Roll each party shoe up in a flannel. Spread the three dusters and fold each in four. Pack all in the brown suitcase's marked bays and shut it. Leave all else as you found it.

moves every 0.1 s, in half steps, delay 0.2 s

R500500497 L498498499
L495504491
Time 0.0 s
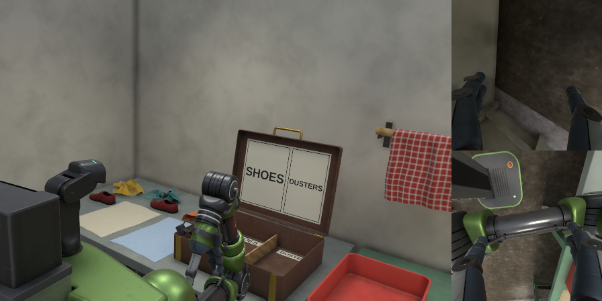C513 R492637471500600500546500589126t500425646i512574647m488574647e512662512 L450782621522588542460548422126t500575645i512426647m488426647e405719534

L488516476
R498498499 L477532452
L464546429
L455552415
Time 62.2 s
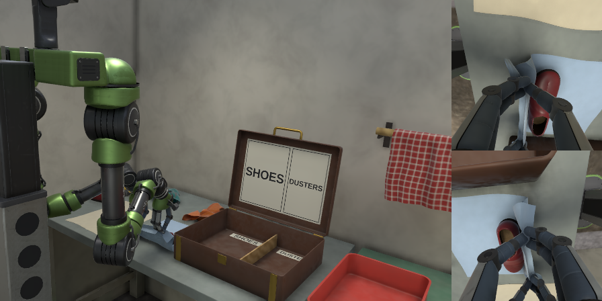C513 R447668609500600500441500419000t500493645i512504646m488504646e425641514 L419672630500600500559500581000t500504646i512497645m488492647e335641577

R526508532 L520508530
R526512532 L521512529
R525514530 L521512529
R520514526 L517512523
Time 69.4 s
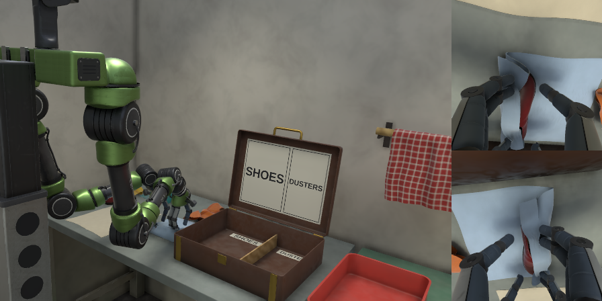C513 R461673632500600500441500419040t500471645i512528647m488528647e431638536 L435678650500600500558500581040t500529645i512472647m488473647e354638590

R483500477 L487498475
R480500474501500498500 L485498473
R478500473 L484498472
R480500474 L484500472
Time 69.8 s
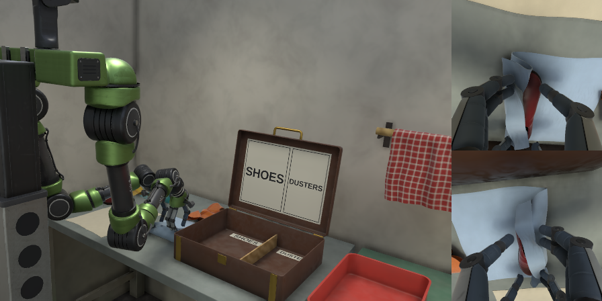C513 R459673629500600500441500419040t500471645i512528647m488528647e430639533 L434678647500600500558500581041t500529645i512472647m488472647e352639588

R480500474 L484500472
R480500474 L482500474
R481500473 L482500474
R481500473 L482498474
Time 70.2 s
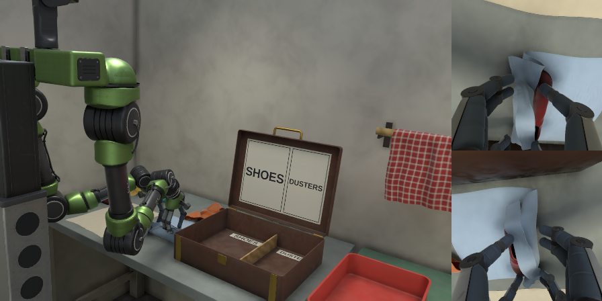C513 R456674624501600501441501419040t500470645i512528647m488528647e428640528 L431678643500600500558500581041t500529645i512472647m488472647e348640585

R481502473 L481500473
R481504473 L480498474
R481506473 L481500475
R482510474 L481500475
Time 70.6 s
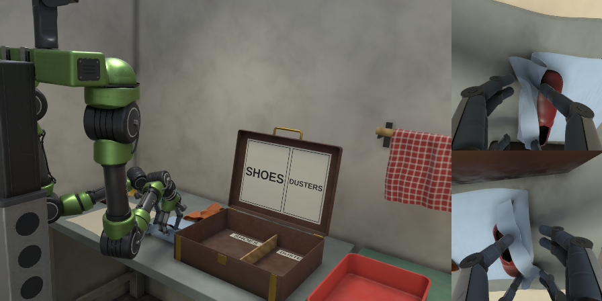C513 R453674620501600501441501419040t500470645i512528647m488528647e427640524 L428678638500600500558500581041t500529645i512472647m488472647e345640583

R482512474 L480502477
R482518474497498500500 L478504476
R482522474t500501501 L480504477
R484524475t500499501 L480504477
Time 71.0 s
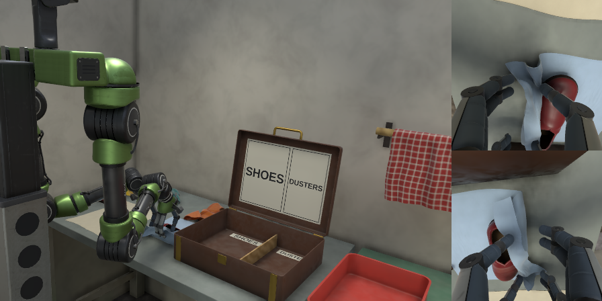C513 R450675616501600501441502419039t500471645i512528647m488528647e426641519 L425679634500600500558500581041t500529645i512472647m488472647e341641580

R486518476 L482504478
R487518477 L483504479
R489518481t500501501 L487502485
L493500492
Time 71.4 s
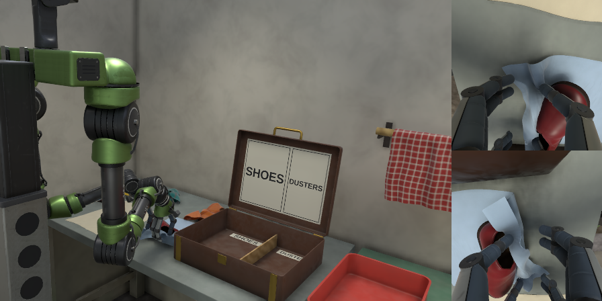C513 R447677612502600501442502419041t500469645i512528647m488528647e425641514 L421679630500600500558500581041t500529645i512472647m488472647e336641578

Rt500503501
Rt500504500
hold
Rt500504499
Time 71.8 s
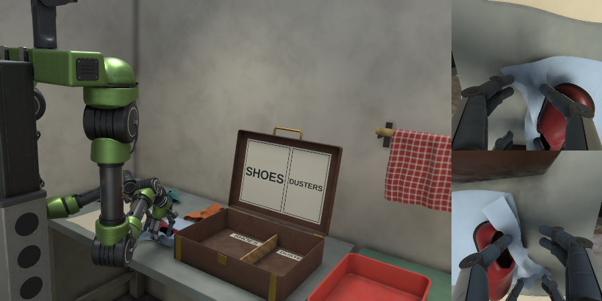C513 R446677611502600503442503419042t500468646i512528647m488528647e425641512 L420680629500600500558500581041t500529645i512472647m488472647e334641577

Rt500504499
Rt500504500
Rt500503500
R500512497
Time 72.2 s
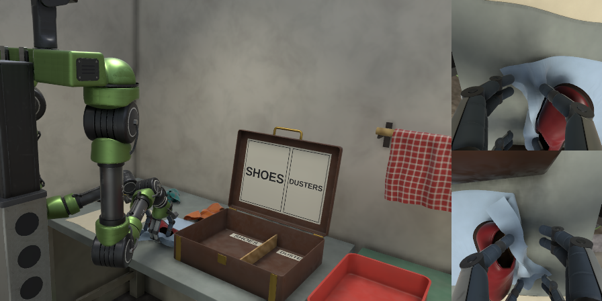C513 R446678611502600502442503419039t500472645i512528647m488528647e425641511 L420680629500600500558500581041t500529645i512472647m488472647e334641577

Rt500500501
Rt500499501
Rt500497501
hold
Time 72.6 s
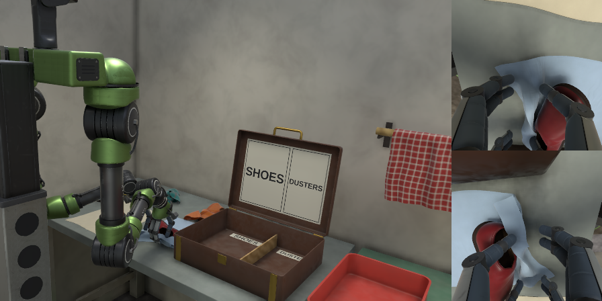C513 R446678610502600502442503419036t500475645i512528647m488528647e425641511 L420680629500600500558500581041t500529645i512472647m488472647e334641577

Rt500497500 L500498500
hold
hold
hold
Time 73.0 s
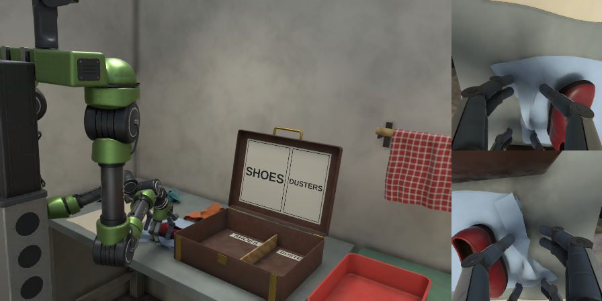C513 R446680610501600500442500419039t500472646i512528647m488528647e425641512 L420680629500600500558500581041t500529645i512472647m488472647e334641577

R499498502504500498500t500504500i500497500m500497500 L497500498504500498500t500497500i500504500m500504500
R498498503506502495500t500512500i500488500m500488500 L495500496506500495500t500489500i500512500m500512500
R495498506512502491500t500512500m500488500 L491500493511500493500t500489500i500512500m500513500
R494496508516502489500t500508500i500492500m500492500 L487500490513500490500t500489501i500511500m500511500
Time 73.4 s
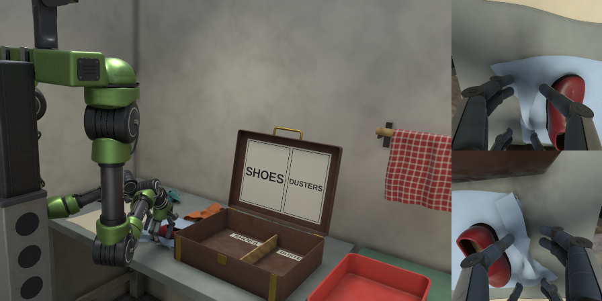C513 R446679611501600501442501419037t500473646i512527647m488527647e425641512 L420680629500600501558499581038t500528645i512473647m488473647e334641577

R494498508519500489500t500508497i500494498m500494498 L486500489516500489500t500497499i500503499m500503499
R495500509519500489500t500503500i500497500m500497500 L486500489517500488500t500498500i500503500m500503500
R495504509517500488500t500507497i500495498m500494498 L487502490516500489500t500497499i500503499m500504499
R497508508516500489500t500513494i500490496m500489496 L489504491514500488500t500492498i500507498m500507498
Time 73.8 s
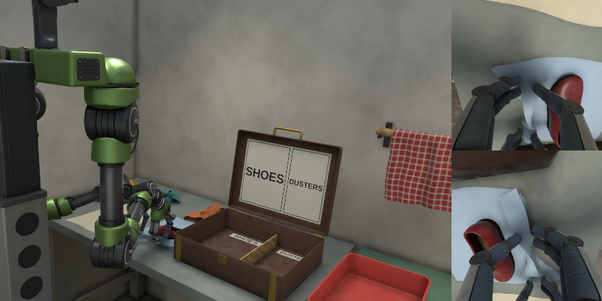C513 R446679612507599510442512420014t500485645i512516646m488516646e425641509 L418680628506599509558489581016t500517645i512484647m488484647e328641574

R498512506512500491500t500501500i500499500m500499500 L489508491513500490500t500499500i500501500m500501500
R500512503511500493500t500504499i500496499m500496499 L490510490513502490500t500496499i500504499m500504499
R502514501508500493500t500494503i500504502m500504502 L493510489512502491500t500503501i500497501m500497501
R502514501508500493500t500494503i500503502m500504502 L493510492511500493500t500502501i500498501
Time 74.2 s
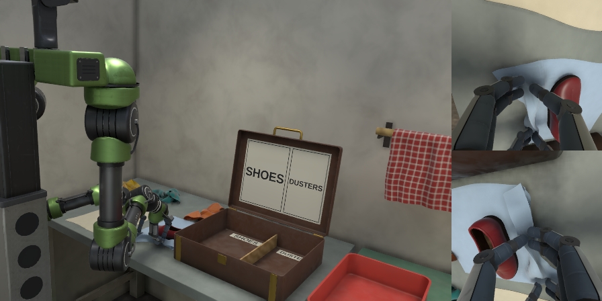C513 R446680614513597518443522421001t500492642i512510644m488509644e425640505 L417681627512598517557479579008t500513644i512488646m488488646e321639572

R502512501506500495500 L495510494508500493500
R500508500505500496500 L496508495506500495500
hold
hold
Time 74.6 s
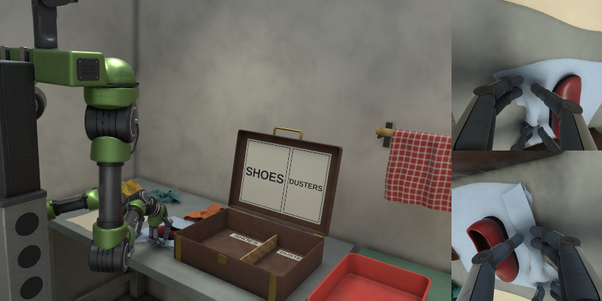C513 R446683615516596522443528422010t500486645i512513646m488513646e425640503 L416683626517596523556472578012t500515645i512487647m488486646e316638571

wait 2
R500500500 L498502499
R500502500 L500502500
L500504500
hold
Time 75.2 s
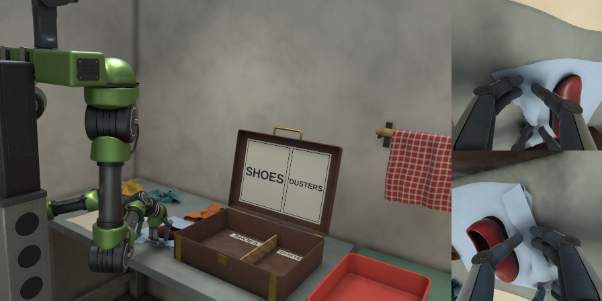C513 R446683615517596523444529423011t500485646i512514646m488513646e425640502 L416683626518595524556470577012t500515645i512486647m488486646e315638570

R498502499 L500502500
L500502500
L500504500
R501502498
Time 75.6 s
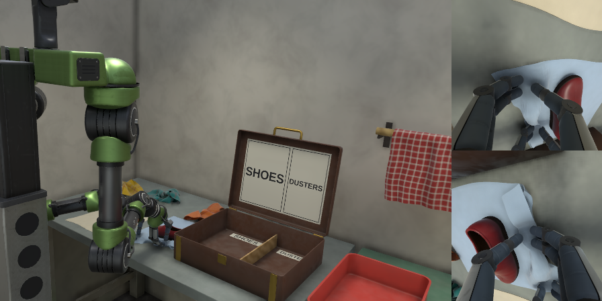C513 R446684615517596523444529423011t500485646i512514646m488513646e425640502 L416684626518595524556470577012t500515645i512486647m488486646e315638571

Rm500501500
hold
hold
R498500499m500502501 Li500499500
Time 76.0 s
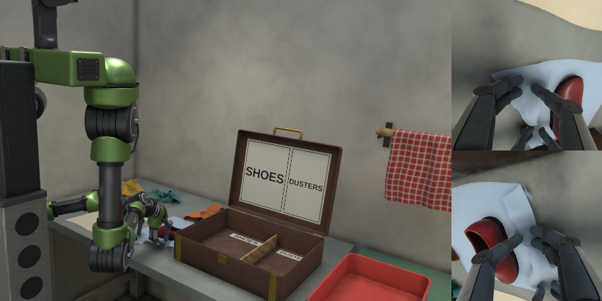C513 R446684615517596523444529423011t500485646i512514646m488513646e425640502 L416684626518595524556470577012t500515645i512486647m488486646e315638571

R495500494i500501500 L497502498
R491500488 L494502498
R491502483 L491502498
R489504481 L490502497
R489504481 L490504497
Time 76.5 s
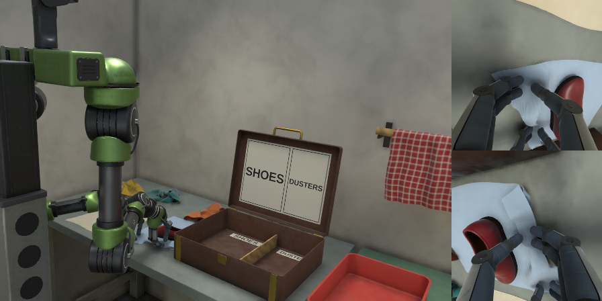C513 R445684614517596523444529423011t500485646i512514646m488514646e425640502 L416684626518595524556470577012t500515645i512487646m488487646e315638570

R489504481i500501501 L490504497i500498501
R487506480m500503501 L491502498i500497501m500498501
R487506480 L490502497
R487506480i500502501m500504501 L490504497
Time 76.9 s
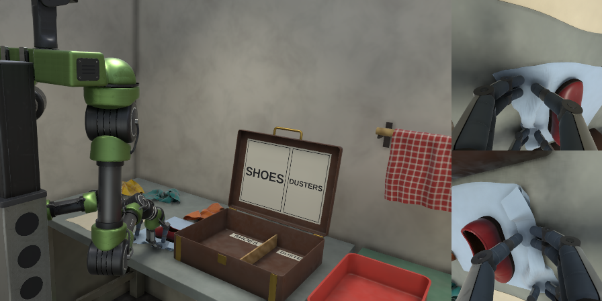C513 R444684611517596523444529423011t500485646i512513646m488513646e425640499 L414685626518595524556470577010t500515645i512488646m488488646e313638570

R489506481i500503501 L490504497i500496502m500497502
R489508481m500505502 L490504497i500495502
R489508479i500504501 L490504497m500496502
R489508479m500506502 L490504497m500495502
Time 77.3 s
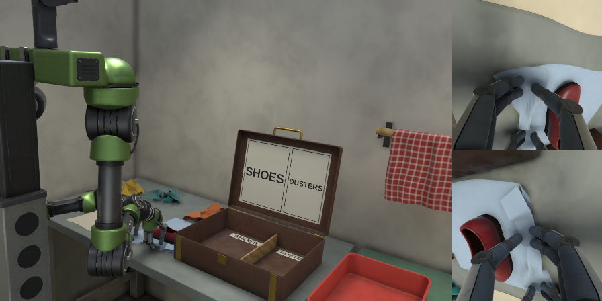C513 R442684608517596524444529423010t500484646i512512646m488512646e426639496 L413685625518595524556470577010t500515645i512488646m488488646e312637569

R489506479t500501499i500505502m500507502 L488506499i500494502
R489508479i500506502m500508502 L488506499m500494502
R489508479i500506503m500508503 L488506499
R489508481i500507503m500509503 L490504497i500493503m500493502
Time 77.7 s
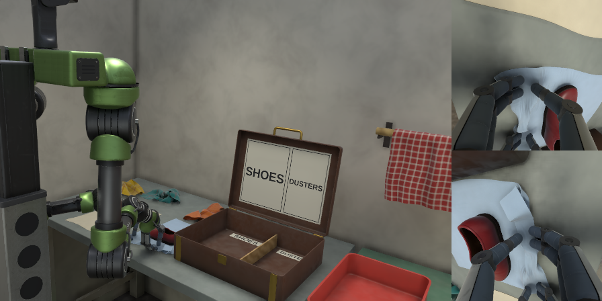C513 R440685605517596524444529423010t500485645i512512645m488512645e427639493 L411685625518595524556470577010t500515645i512488646m488488646e311637569

R489508481 L490504497
Ri500508503 Lm500493502
Ri500509503m500510503 L494506498i500493502
R499508494m500510504 Li500493502
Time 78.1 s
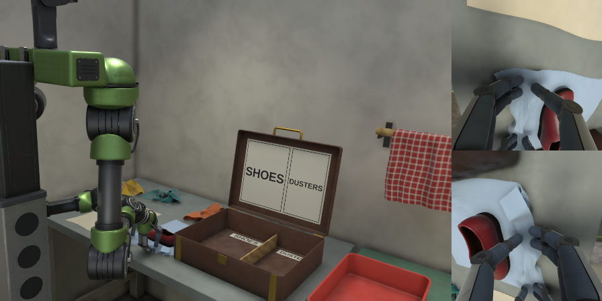C513 R438685602517596524444529423009t500485645i512511646m488512645e428638490 L410684625518595524556470577012t500515645i512487646m488487646e309637568

Rt500500501i500510503m500511504
Lm500494502
Ri500510504m500511504
Rm500511504 Li500493502
L500496500
Ri500510503m500511504 L499486502498500503500
L498468506494500505500i500493502
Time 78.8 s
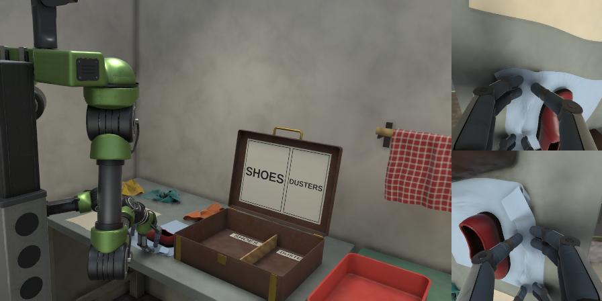C513 R438684602517596524444529423011t500485646i512513646m488513646e428638489 L410684624518595524556470577012t500515645i512486646m488486647e309636568

Ri500511503m500512504 L500446513488498509500i500497501m500499500
L507428521487498510500i500504499m500504499
L523428536487500510500i500506498m500505498
Rm500512503 L537440547487500510500
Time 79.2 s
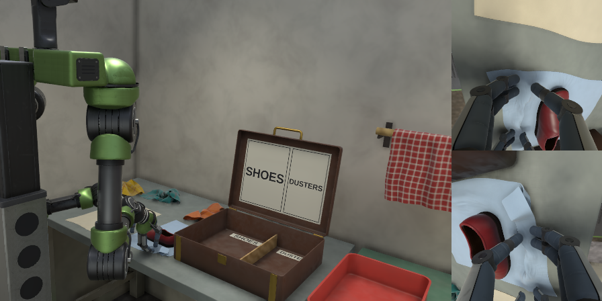C513 R438684602517596524444529423011t500485646i512513647m488513647e428638489 L409680625515597521557474578018t500515645i512480648m488481648e311637568

L550456559488500509500
L557468564491500508500
Rm500512503 L560476566492500507500
L564482565492500507500
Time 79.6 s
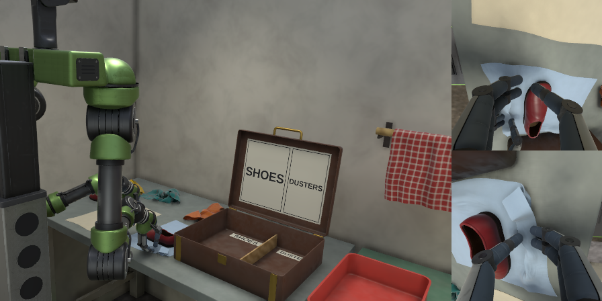C513 R438684602517596524444529423011t500485646i512514647m488513647e428638489 L414669632509599513557484580013t500515645i512485647m488485647e326640572

Rt500499499 L566492561492500507500
Rm500512503 L570502559492500507500
L571510555491500505500
L572516553492500504500
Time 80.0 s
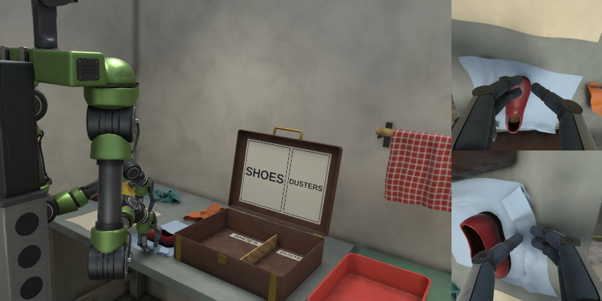C513 R438684602517596524444529423012t500485646i512514647m488514647e428638489 L425666644505600508558490581013t500515645i512485647m488485646e343640582

Rt500499501i500509503m500510503 L572518551494500505500
Rt500501499i500499500m500501500 L569518548494500505500
Rt500505499i500496499m500496499 L558514540495500504500
Rt500507497i500494498m500494498 L542510530496500502500
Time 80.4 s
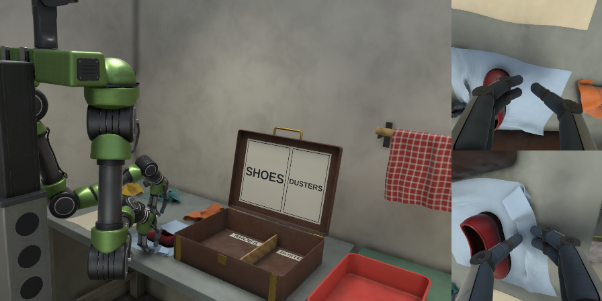C513 R438684602517596524444529423013t500485645i512514647m488514646e428638490 L438669653501600503558497581013t500515645i512485647m488486646e357637592

L523506516
Rt500504499
Rt500502500i500500501m500501501
Rt500501500
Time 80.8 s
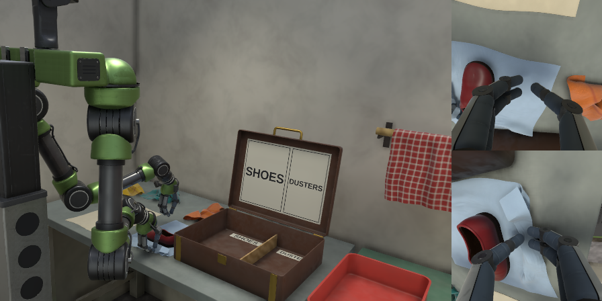C513 R438685602517596523444529423004t500488644i512509644m488508644e428638489 L446671659499600500558501581013t500515645i512485647m488486646e366633598

Rt500500501i500501501m500503501
Ri500502501m500503501
Rt500499501m500503502 L502500497
Ri500503502 L508502493
L518506486
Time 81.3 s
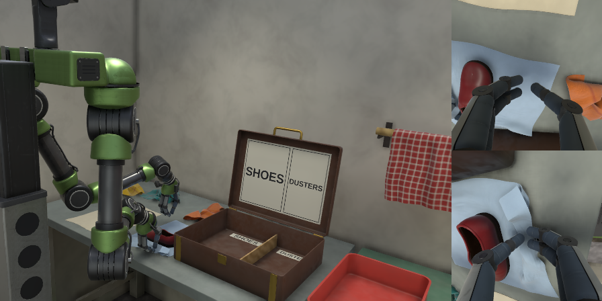C513 R438685601517596523444529423003t500488645i512508644m488508644e428638489 L447671659499600500558500581013t500515645i512485647m488486646e366633598

L527510478
L535514474
L538516471
L538516471
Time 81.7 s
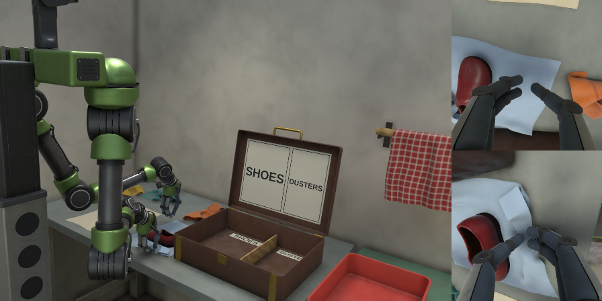C513 R438685602517596523444529423003t500487645i512508645m488507645e428638489 L449672657499600500558500581013t500515645i512485647m488486646e368633598

Rm500504502 L538516471
L538516471
L536522473500500497500
L532528474
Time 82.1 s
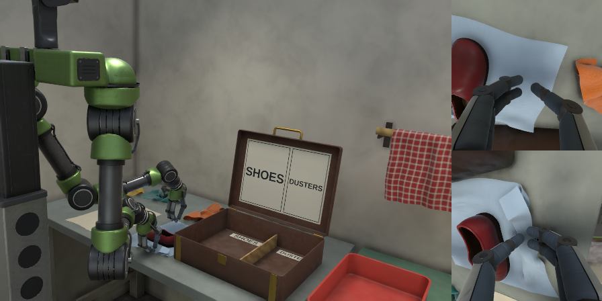C513 R438685602517596523444529423003t500487645i512508645m488507645e428638489 L456675653499600500558501581013t500515645i512485647m488486646e371632597

L527534478
L521534483
L514532488
L508524493
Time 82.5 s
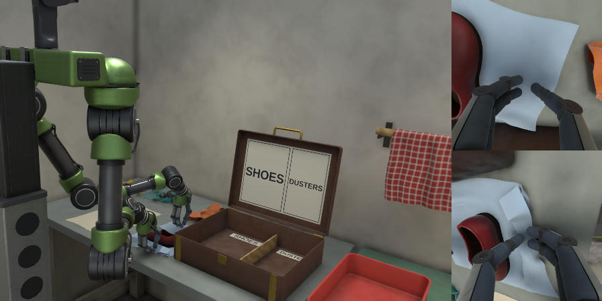C513 R438685602517596523444529423003t500487645i512508645m488508645e428638489 L462680648500600500558500581013t500515645i512485647m488486646e374631596

hold
hold
hold
hold
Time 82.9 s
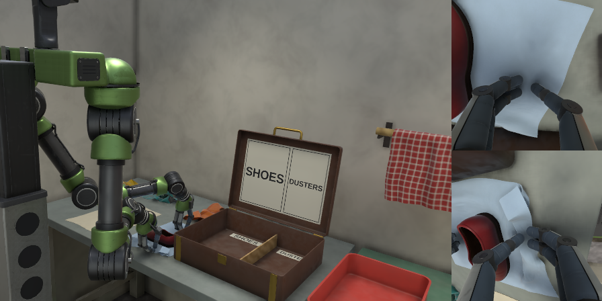C513 R438685602517596523444529423003t500487645i512508645m488508645e428638489 L464684647500600500558500581013t500515645i512485647m488486646e375630596

hold
R498500499
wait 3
L498500499
Rm500503501 L498506499
L498510499
L498512499
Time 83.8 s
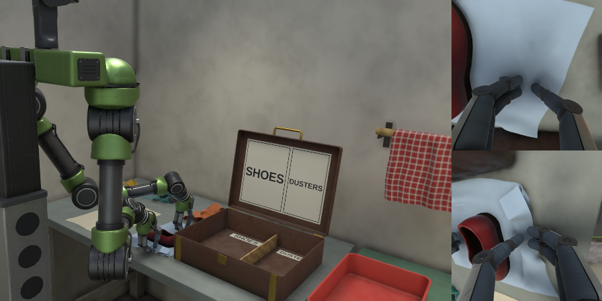C513 R438685601517596523444529423004t500487645i512509645m488508645e428638489 L464685647500600500558500581013t500515645i512485647m488486646e375630596

L497514498
R500502500
L497512498t500501501
Lt500502501i500499501
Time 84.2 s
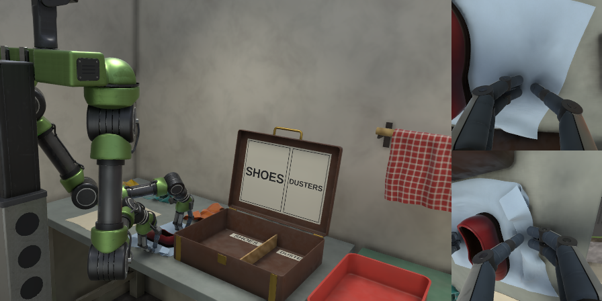C513 R438685601517596523444529423004t500487645i512509645m488508645e428638489 L464685647501600500558499581012t500515645i512486646m488486646e375630596

L497510498m500499501
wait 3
L496510502i500498501
L495510509t500503501
L492510517
L491510521m500499501
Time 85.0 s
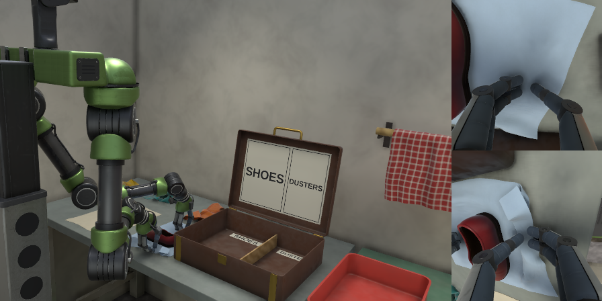C513 R438685601517596523444529423004t500487645i512509645m488509645e428638489 L464685647501600500558500581012t500515645i512486646m488486646e376630596

L490510523m500499501
L490510523t500503502i500499501
L490510523
L492510524
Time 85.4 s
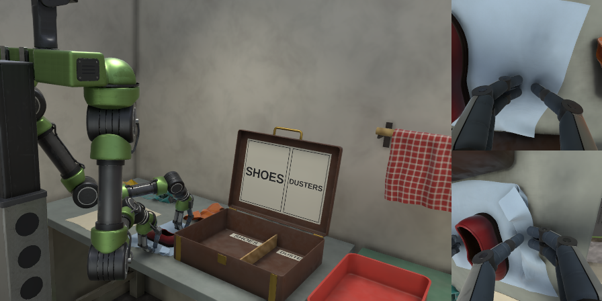C513 R438685601517596523444529423004t500487645i512509645m488509645e428638489 L464685650501600500558500581013t500515645i512485646m488485647e376630597

L492510524i500500501
L492510524
L490510523t500504501
L490508523m500501500
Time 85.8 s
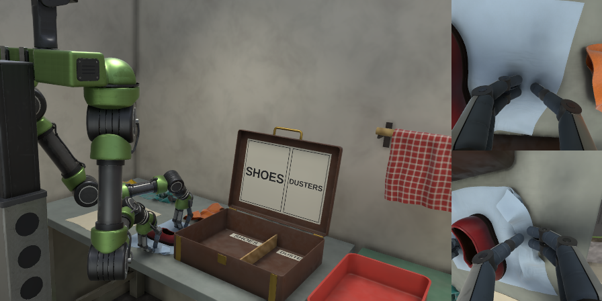C513 R438685601517596523444529423005t500487645i512509645m488509645e428638489 L463685654501600500558500581013t500515646i512484647m488485647e376629599

L491508518t500504501
Lt500504501
Li500500501
hold
